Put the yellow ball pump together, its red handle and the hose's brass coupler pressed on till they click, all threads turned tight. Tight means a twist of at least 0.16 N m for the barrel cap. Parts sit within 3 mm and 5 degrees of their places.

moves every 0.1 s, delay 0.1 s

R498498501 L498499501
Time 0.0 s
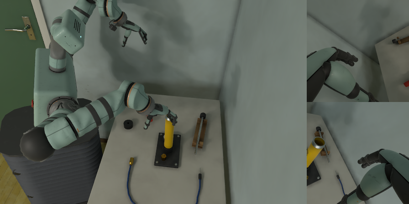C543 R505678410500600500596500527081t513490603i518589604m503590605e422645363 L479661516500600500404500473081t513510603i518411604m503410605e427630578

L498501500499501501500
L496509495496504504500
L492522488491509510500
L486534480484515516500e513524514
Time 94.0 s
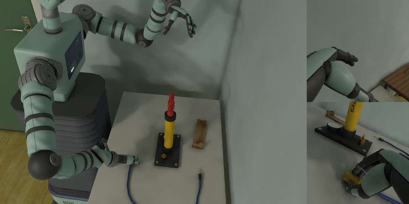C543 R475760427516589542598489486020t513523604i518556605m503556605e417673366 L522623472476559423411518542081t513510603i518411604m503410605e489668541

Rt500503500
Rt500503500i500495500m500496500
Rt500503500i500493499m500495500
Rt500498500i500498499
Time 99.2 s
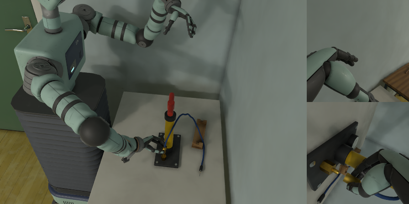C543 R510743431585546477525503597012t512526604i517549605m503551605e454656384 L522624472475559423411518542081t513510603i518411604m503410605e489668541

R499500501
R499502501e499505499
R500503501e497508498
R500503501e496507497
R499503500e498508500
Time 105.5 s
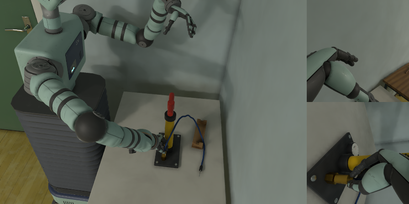C543 R512744431545589488524500597002t513530604i519547605m504543605e453649382 L523624472475559423411518542081t513510603i518411604m503410605e489668541

R498503500t502519493i498488495
R498505500t502520492i498487494m500494497
R498508500t502521491i499486494
R499510499
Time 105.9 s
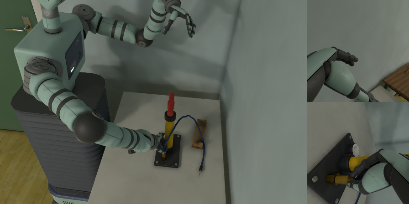C543 R511745431546588488524500597002t512531604i517547605m504543605e452649381 L522623472476559423411518542081t513510603i518411604m503410605e489668541

R499512499t503523490i499485493m500493497
R499514498
R499514498t503522491i496487494
R500514498t504521492i496488495m501495498
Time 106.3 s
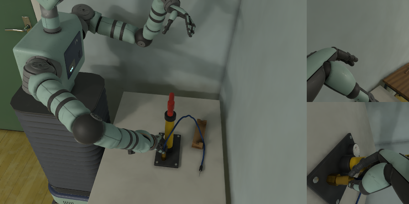C543 R511745431546588489525500597000t511531604i521546605m503542604e452651381 L522623473476559423411518542081t513510603i518411604m503410605e489668541

hold
Rt505519493i498488495m501495497
Rt504514495i498491497m501497498
Rt504508498i499495499m501499499
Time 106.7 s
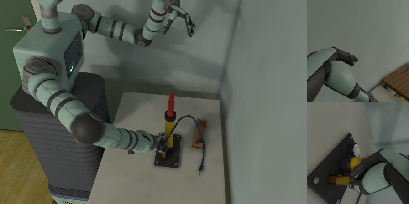C543 R511746431546588489524500597001t509531604i518546605m503542605e452652381 L522623473476559423411518542081t513510603i518411604m503410605e489668541

hold
R500514498
R501514497
R502514497
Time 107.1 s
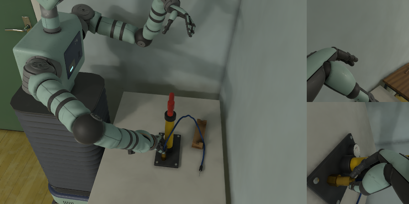C543 R511746431546588489524500597003t509529604i518546605m503544605e452652381 L522623473476559423411518542081t513510603i518411604m503410605e489668541

hold
R500514498
R499514498
R499514497
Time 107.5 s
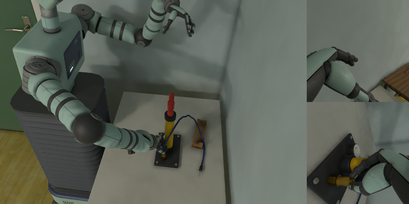C543 R511746432546588489524500597003t508529604i518545605m503544605e452652381 L521623473476559423411518542081t513510603i518411604m503410605e489668541

R499514496
R500514495
hold
R501514497
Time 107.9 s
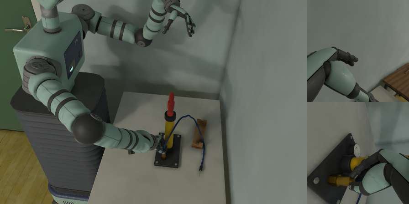C543 R511746431546588489524500597004t508528604i518545605m503544605e452652381 L522623473476559423411518542081t513510603i518411604m503410605e489668541

hold
hold
hold
R500510498
R499507499500500500500t505510498i500498500
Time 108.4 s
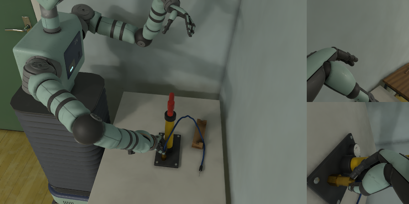C543 R511746431546588489524500597004t508527605i518544604m504543605e452652381 L522623473476559423411518542081t513510603i518411604m503410605e489668541

R499503500t505506498i500502500m500502500
R499500501t504498499i500510501m500511500
Rt504492500i500515501m500515500
R498499502t503491500i500516501m500514500
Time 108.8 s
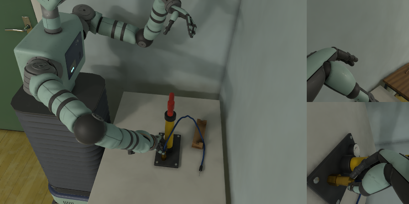C543 R511746431546588489525500597007t510527604i518546604m504547605e452650381 L523624472475559423411517542081t513510603i518411604m503410605e489668541

R491493504t502491500i500509500
R485487506t501496500i500503500m500507501e504482504
R479483505t500499500m500502500e502476503
R475479504t500501500
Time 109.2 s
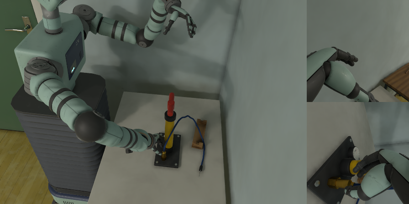C543 R508744432546588489524500597031t513517604i518561605m504561605e453646382 L522623472476559423411518542081t513510603i518411604m503410605e490668541

R471474502
R469470499e483473490
R470470498e477478486 Le499501499
R472472498e475482486
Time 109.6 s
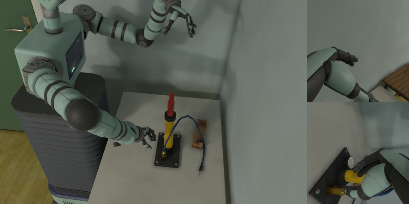C543 R497734433546588489525500597031t513518604i518561605m504561605e448633380 L523623472475559423411518542081t513510603i518411604m503410605e489668541

R479479499e479487488
R486486500e486493493
R491490500e490496495
R495494500
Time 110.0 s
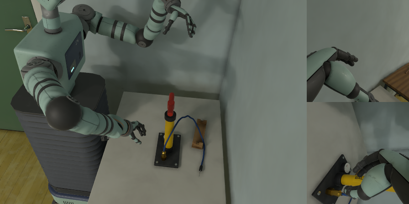C543 R487724432546588489525500597030t513518604i518561605m504561605e439627375 L522623472476559423411518542081t513510603i518411604m503410605e489668541

R498496501
hold
hold
hold
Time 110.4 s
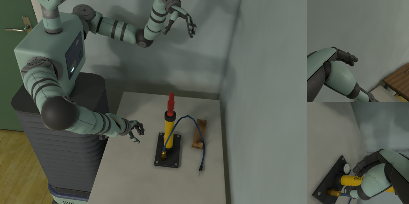C543 R485722431546588489524500597030t513518604i518561605m504561605e437626374 L522623472475559423411518542081t513510603i518411604m503410605e489668541

hold
hold
hold
hold
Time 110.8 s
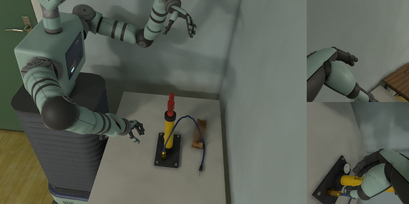C543 R485722431546588489524500597030t513518604i518561605m504561605e437626374 L522623472475559423411518542081t513510603i518411604m503410605e489668541

hold
hold
hold
hold
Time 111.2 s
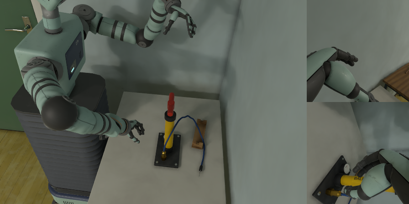C543 R485722431546588489524500597030t513518604i518561605m504561605e437626374 L522623472475559423411518542081t513510603i518411604m503410605e489668541

done
